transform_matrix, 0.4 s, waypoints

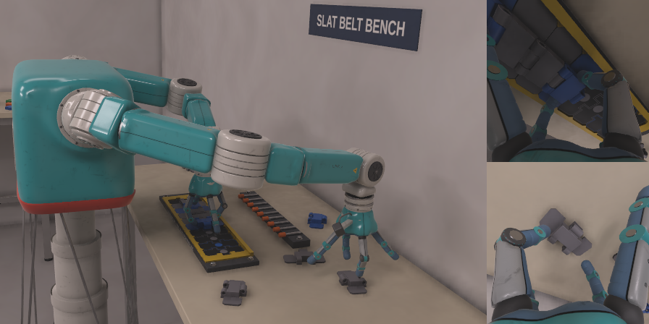R 531 -466 49, 0 0 -100, 21 98 0, 62, tips 0 -38 123, 94 0 111, 0 37 123, -94 0 111. L 313 -109 30, 0 0 -100, 100 0 0, 37, tips 0 25 122, 98 0 106, 0 -26 123, -98 0 107. Base. Camera -88 -1376 586, 35 89 -29, 93 -36 3
right matrix: -0.978 0.210 0.004 0.531 0.210 0.978 0.003 -0.466 -0.004 0.004 -1.000 0.049; gripper: 0.062; thumb: 0.000 -0.038 0.123; index: 0.094 0.000 0.111; middle: 0.000 0.037 0.123; ring: -0.094 0.000 0.111
left matrix: 0.003 1.000 -0.004 0.313 1.000 -0.003 0.001 -0.109 0.001 -0.004 -1.000 0.030; gripper: 0.037; thumb: 0.000 0.025 0.122; index: 0.098 0.000 0.106; middle: 0.000 -0.026 0.123; ring: -0.098 0.000 0.107
base: 0.000 0.000 0.000

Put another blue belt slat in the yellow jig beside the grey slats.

right matrix: -0.978 0.210 0.004 0.531 0.210 0.978 0.003 -0.466 -0.003 0.004 -1.000 0.049; thumb: 0.000 -0.037 0.123; index: 0.096 0.000 0.108; ring: -0.096 0.000 0.108
left matrix: 0.009 1.000 0.006 0.313 1.000 -0.009 0.005 -0.111 0.005 0.006 -1.000 0.027; gripper: 0.023; thumb: 0.000 0.011 0.116; middle: 0.000 -0.006 0.113; ring: -0.099 0.000 0.107
